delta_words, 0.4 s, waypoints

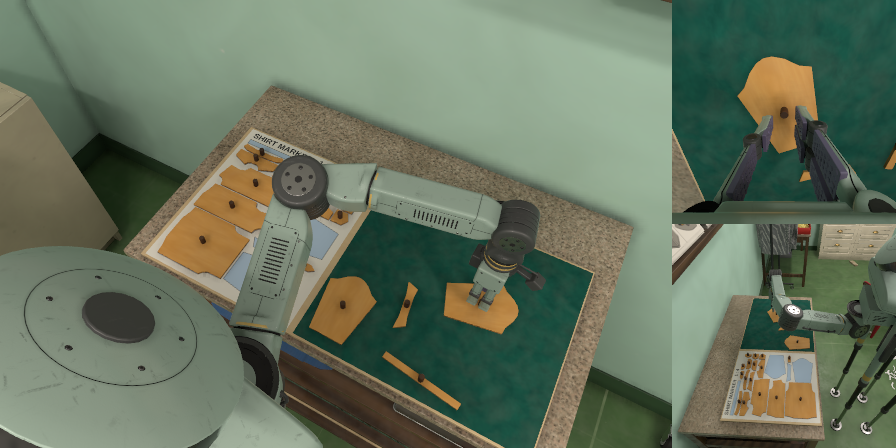R 279 979 473, 0 100 0, -54 0 -84, 28. Base. Camera 1042, -1 84 55, 100 2 0

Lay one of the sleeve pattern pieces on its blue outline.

R left 1 down 23 tipaway 0 B500500500
